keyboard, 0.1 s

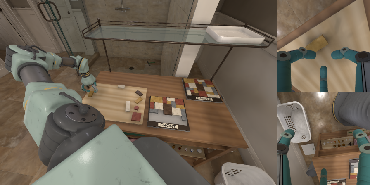R 432 387 -42, 0 100 0, -68 0 73, 142, tips 0 -82 147, 71 41 147, -71 41 147. L -354 571 574, 0 100 0, 14 0 99, 39, tips 0 27 133, 24 -14 133, -24 -14 133. Base. Head 47 46. Camera 622, 0 72 70, 100 0 0

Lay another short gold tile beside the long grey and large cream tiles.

L> a5 f3 w2 x1
